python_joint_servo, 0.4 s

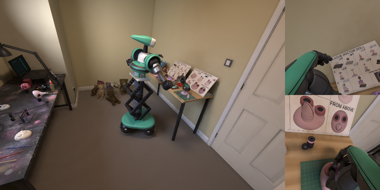R joints 23 45 -27 98 18 -71 73, 547 -321 41, 12 16 -98, 76 -65 -2, 2, tips 18 35 104, 19 60 105, 6 43 70, -10 40 62, -21 39 56. L joints -15 53 26 136 39 -42 39, 489 306 316, 63 -23 -74, -77 -9 -63, 96, tips 15 12 123, 21 -106 124, 4 -106 125, -13 -107 122, -28 -104 102. Torso joints 283. Base. Camera -687 -1365 782, 41 76 -50, 90 -44 6
right.servo_j([0.404, 0.778, -0.471, 1.718, 0.311, -1.235, 1.280])
right.gripper.move(0.002)
right.move_thumb(0.018, 0.035, 0.104)
right.move_index(0.019, 0.060, 0.105)
right.move_middle(0.006, 0.043, 0.070)
right.move_ring(-0.010, 0.040, 0.062)
right.move_little(-0.021, 0.039, 0.056)
left.servo_j([-0.255, 0.922, 0.461, 2.378, 0.676, -0.727, 0.678])
left.gripper.move(0.096)
left.move_thumb(0.015, 0.012, 0.123)
left.move_index(0.021, -0.106, 0.124)
left.move_middle(0.004, -0.106, 0.125)
left.move_ring(-0.013, -0.107, 0.122)
left.move_little(-0.028, -0.104, 0.102)
torso.move(0.283)
base.move(0.000, 0.000, 0.000)

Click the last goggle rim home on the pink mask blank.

right.servo_j([0.409, 0.781, -0.465, 1.729, 0.319, -1.248, 1.276])
right.gripper.move(0.010)
right.move_thumb(0.018, 0.029, 0.106)
right.move_index(0.018, 0.065, 0.107)
right.move_middle(0.006, 0.043, 0.074)
right.move_ring(-0.010, 0.041, 0.065)
right.move_little(-0.021, 0.039, 0.059)
left.servo_j([-0.253, 0.923, 0.458, 2.377, 0.675, -0.727, 0.679])
